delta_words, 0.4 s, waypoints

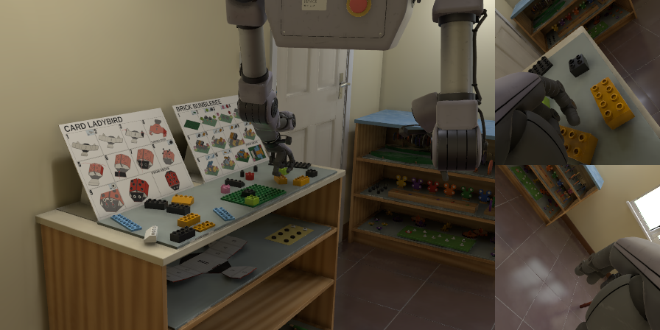R 569 390 1468, 31 95 -8, 56 -11 82, 96, tips 15 -12 123, 26 105 124, 5 106 125, -16 106 122, -40 102 103. L 129 516 1844, 0 100 0, -50 0 -86, 25, tips 16 -19 108, 23 -74 109, 5 -44 74, -11 -40 66, -27 -38 59. Base. Camera 1361, 0 25 97, 100 -1 0

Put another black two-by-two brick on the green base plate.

R right 0t500500500 L right 0 close 1t500500500i500501500m500500500r500500500l500500499 B598457499
